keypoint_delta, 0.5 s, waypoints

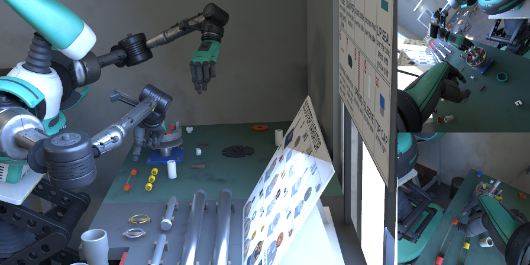R -205 567 1532, -34 94 2, 6 0 100, 12, tips 15 28 124, 16 65 125, 6 44 74, -10 41 66, -21 39 60. L -23 454 1753, 0 100 0, 41 0 91, 9, tips 15 -30 125, 15 -64 126, 6 -44 74, -10 -41 65, -21 -39 59. Base. Camera 626, -2 32 95, 100 7 0

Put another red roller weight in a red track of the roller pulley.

R488543500501501498502501507t500500500i500500500m500500500r500500500l500500500 L500500500498500496502500504t500500500i500500500m500500500l500500500 B500500500
